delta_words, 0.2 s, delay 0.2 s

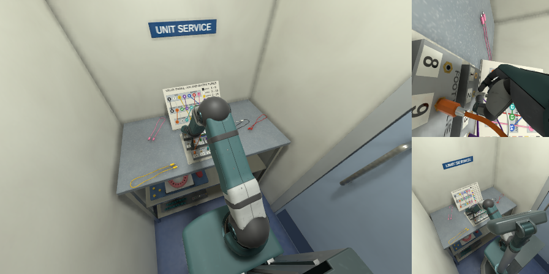R -108 698 701, 29 77 57, -89 -1 46, 3, tips 14 33 107, 18 58 110, 7 45 63. Base. Head -19 47. Camera 740, 0 73 68, 100 0 0

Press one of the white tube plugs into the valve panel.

R right 0 tipaway 0 open 5t503498499i499506498m500499510 B500500500
